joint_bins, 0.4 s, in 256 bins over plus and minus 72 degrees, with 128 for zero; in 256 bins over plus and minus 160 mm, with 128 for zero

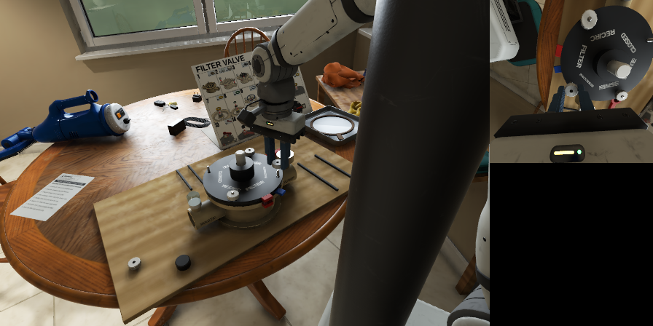R joints -65 12 111 1 57 -110, 247 413 155, -1 0 -100, 8 100 0, 26. Torso joints 355. Base. Camera -214 145 529, 64 51 -57, 56 -82 -10

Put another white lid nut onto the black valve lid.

128 130 130 128 124 128 33 128 128 128 128
